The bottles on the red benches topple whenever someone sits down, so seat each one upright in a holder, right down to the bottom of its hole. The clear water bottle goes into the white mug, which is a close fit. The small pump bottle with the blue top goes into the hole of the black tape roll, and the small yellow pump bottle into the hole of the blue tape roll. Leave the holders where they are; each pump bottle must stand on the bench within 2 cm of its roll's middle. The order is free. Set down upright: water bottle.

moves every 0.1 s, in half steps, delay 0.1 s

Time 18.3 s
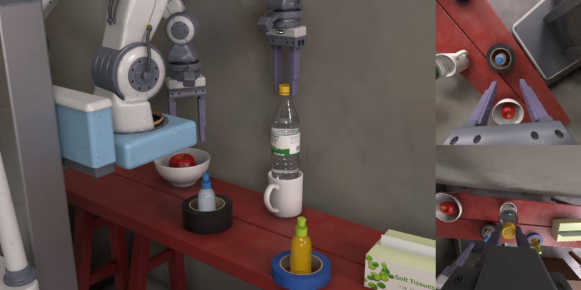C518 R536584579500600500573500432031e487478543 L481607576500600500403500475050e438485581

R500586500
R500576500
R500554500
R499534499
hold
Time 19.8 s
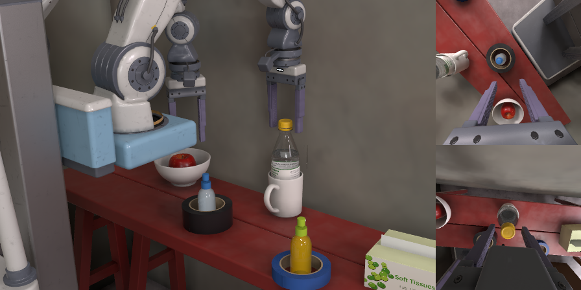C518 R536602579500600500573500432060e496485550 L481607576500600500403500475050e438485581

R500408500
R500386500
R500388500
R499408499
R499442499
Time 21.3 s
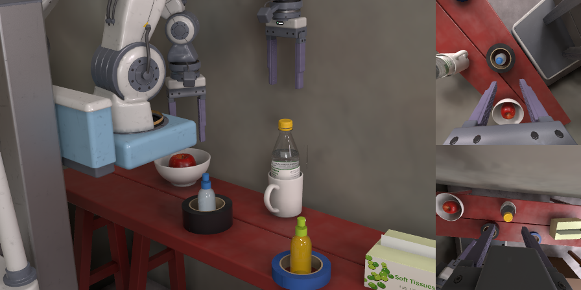C518 R536578579500600500573500432060e485477541 L481607576500600500403500475050e438485581

hold
hold
hold
hold
hold
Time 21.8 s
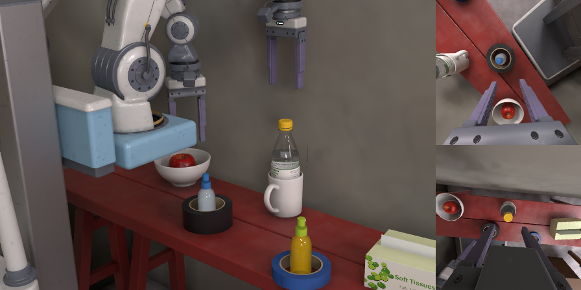C518 R536578579500600500573500432060e485477541 L481607576500600500403500475050e438485581

done
